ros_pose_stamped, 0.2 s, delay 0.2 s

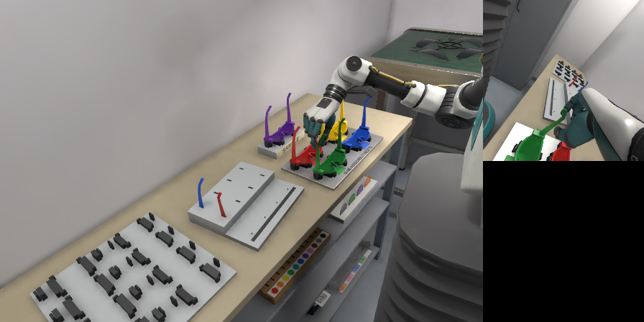R 420 -265 134, 4 27 -96, 28 92 27, 14, tips 15 27 124, 15 67 125, 6 44 68, -10 40 61, -21 39 55. Base. Camera 130 593 697, 46 -68 -56, -86 -51 -9
pose: {position: {x: 0.4203, y: -0.2646, z: 0.1339}, orientation: {x: 0.142, y: 0.980, z: 0.137, w: 0.000}}
gripper: {position: 0.0139}
thumb: {thumb_x: 0.0149, thumb_y: 0.0266, thumb_z: 0.1242}
index: {index_x: 0.0151, index_y: 0.0671, index_z: 0.1252}
middle: {middle_x: 0.0062, middle_y: 0.0441, middle_z: 0.0679}
ring: {ring_x: -0.0100, ring_y: 0.0400, ring_z: 0.0608}
little: {little_x: -0.0213, little_y: 0.0387, little_z: 0.0550}
base: {forward: 0.0000, left: 0.0000, turn_left: 0.000}

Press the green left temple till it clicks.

pose: {position: {x: 0.4176, y: -0.2662, z: 0.1409}, orientation: {x: 0.142, y: 0.980, z: 0.137, w: 0.000}}
gripper: {position: 0.0126}
thumb: {thumb_x: 0.0146, thumb_y: 0.0270, thumb_z: 0.1242}
index: {index_x: 0.0148, index_y: 0.0673, index_z: 0.1248}
middle: {middle_x: 0.0063, middle_y: 0.0429, middle_z: 0.0720}
ring: {ring_x: -0.0101, ring_y: 0.0404, ring_z: 0.0650}
little: {little_x: -0.0213, little_y: 0.0388, little_z: 0.0568}
